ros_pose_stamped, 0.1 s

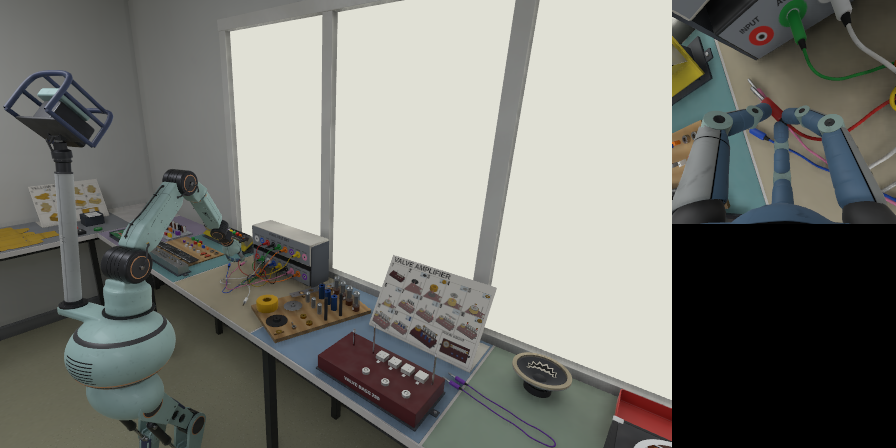R 630 6 67, 55 -1 -83, -81 -26 -53, 12, tips 0 -25 146, 9 1 144, -9 1 144. Base. Camera -872 -1080 857, 89 33 -31, 35 -94 2
pose: {position: {x: 0.6296, y: 0.0060, z: 0.0668}, orientation: {x: -0.759, y: 0.584, z: -0.231, w: 0.172}}
gripper: {position: 0.0124}
thumb: {thumb_x: 0.0000, thumb_y: -0.0246, thumb_z: 0.1463}
index: {index_x: 0.0086, index_y: 0.0011, index_z: 0.1437}
middle: {middle_x: -0.0091, middle_y: 0.0011, middle_z: 0.1440}
base: {forward: 0.0000, left: 0.0000, turn_left: 0.000}

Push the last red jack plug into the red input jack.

pose: {position: {x: 0.6422, y: 0.0020, z: 0.0592}, orientation: {x: -0.669, y: 0.673, z: -0.281, w: 0.145}}
gripper: {position: 0.0000}
thumb: {thumb_x: 0.0000, thumb_y: -0.0248, thumb_z: 0.1464}
index: {index_x: -0.0036, index_y: -0.0002, index_z: 0.1376}
middle: {middle_x: 0.0022, middle_y: 0.0001, middle_z: 0.1387}
base: {forward: 0.0001, left: 0.0000, turn_left: 0.000}
